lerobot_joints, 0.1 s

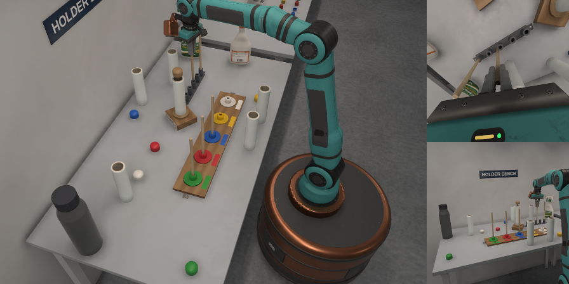R joints 22 13 86 0 82 -1, 735 -270 200, 0 0 -100, 35 94 0, 10. Base. Camera 304 1065 1145, 16 -65 -74, -97 -25 1
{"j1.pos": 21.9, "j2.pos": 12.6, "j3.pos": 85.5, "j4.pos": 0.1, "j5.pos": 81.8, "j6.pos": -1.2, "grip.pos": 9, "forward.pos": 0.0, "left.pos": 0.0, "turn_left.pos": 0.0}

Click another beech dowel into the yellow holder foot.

{"j1.pos": 21.9, "j2.pos": 12.4, "j3.pos": 82.6, "j4.pos": 0.1, "j5.pos": 85.0, "j6.pos": -1.2, "grip.pos": 0, "forward.pos": 0.1, "left.pos": -0.1, "turn_left.pos": 0.0}
